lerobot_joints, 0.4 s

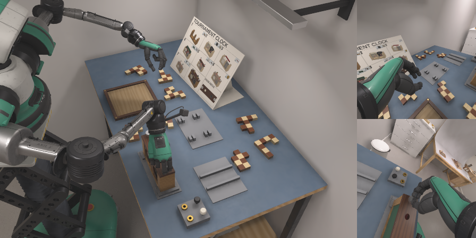R joints 88 22 -100 83 65 -108 143, 512 -130 148, 1 0 -100, 15 -99 0, 8, tips 15 35 123, 23 57 124, 6 59 125, -10 43 56, -22 42 51. L joints 54 92 -71 95 154 -30 -38, 486 392 204, 15 -59 -79, -97 5 -23, 16, tips 15 -31 124, 24 -62 126, 7 -63 125, -10 -40 66, -22 -39 59. Torso joints 320. Base. Camera 520 -858 1096, 4 71 -70, 100 -5 0
{"right_j1.pos": 88.2, "right_j2.pos": 21.5, "right_j3.pos": -99.8, "right_j4.pos": 83.4, "right_j5.pos": 64.6, "right_j6.pos": -107.7, "right_j7.pos": 142.9, "right_grip.pos": 8, "right_thumb_x.pos": 14.7, "right_thumb_y.pos": 34.8, "right_thumb_z.pos": 123.0, "right_index_x.pos": 22.9, "right_index_y.pos": 56.8, "right_index_z.pos": 123.8, "right_middle_x.pos": 5.9, "right_middle_y.pos": 58.7, "right_middle_z.pos": 124.9, "right_ring_x.pos": -10.0, "right_ring_y.pos": 42.5, "right_ring_z.pos": 55.8, "right_little_x.pos": -21.7, "right_little_y.pos": 41.5, "right_little_z.pos": 50.8, "left_j1.pos": 54.1, "left_j2.pos": 91.6, "left_j3.pos": -70.8, "left_j4.pos": 94.9, "left_j5.pos": 154.3, "left_j6.pos": -30.4, "left_j7.pos": -38.0, "left_grip.pos": 17, "left_thumb_x.pos": 15.2, "left_thumb_y.pos": -31.3, "left_thumb_z.pos": 124.4, "left_index_x.pos": 23.9, "left_index_y.pos": -62.3, "left_index_z.pos": 125.5, "left_middle_x.pos": 6.6, "left_middle_y.pos": -62.6, "left_middle_z.pos": 125.1, "left_ring_x.pos": -10.0, "left_ring_y.pos": -40.3, "left_ring_z.pos": 65.8, "left_little_x.pos": -21.7, "left_little_y.pos": -38.6, "left_little_z.pos": 59.1, "t1.pos": 319.9, "forward.pos": 0.0, "left.pos": 0.0, "turn_left.pos": 0.0}

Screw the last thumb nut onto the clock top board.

{"right_j1.pos": 88.4, "right_j2.pos": 21.8, "right_j3.pos": -100.1, "right_j4.pos": 84.3, "right_j5.pos": 64.2, "right_j6.pos": -107.2, "right_j7.pos": 141.3, "right_grip.pos": 37, "right_thumb_x.pos": 14.7, "right_thumb_y.pos": 20.0, "right_thumb_z.pos": 124.6, "right_index_x.pos": 23.8, "right_index_y.pos": 72.0, "right_index_z.pos": 125.7, "right_middle_x.pos": 5.9, "right_middle_y.pos": 71.0, "right_middle_z.pos": 124.9, "right_ring_x.pos": -9.9, "right_ring_y.pos": 40.8, "right_ring_z.pos": 63.3, "right_little_x.pos": -21.2, "right_little_y.pos": 39.4, "right_little_z.pos": 57.5, "left_j1.pos": 49.1, "left_j2.pos": 93.9, "left_j3.pos": -64.7, "left_j4.pos": 109.6, "left_j5.pos": 114.0, "left_j6.pos": -18.9, "left_j7.pos": 6.4, "left_grip.pos": 38, "left_thumb_x.pos": 15.3, "left_thumb_y.pos": -21.0, "left_thumb_z.pos": 124.4, "left_index_x.pos": 23.9, "left_index_y.pos": -72.5, "left_index_z.pos": 125.5, "left_middle_x.pos": 6.6, "left_middle_y.pos": -72.8, "left_middle_z.pos": 125.1, "left_ring_x.pos": -9.8, "left_ring_y.pos": -40.0, "left_ring_z.pos": 65.1, "left_little_x.pos": -21.4, "left_little_y.pos": -38.6, "left_little_z.pos": 59.2, "t1.pos": 319.9, "forward.pos": 0.1, "left.pos": -0.1, "turn_left.pos": 0.0}
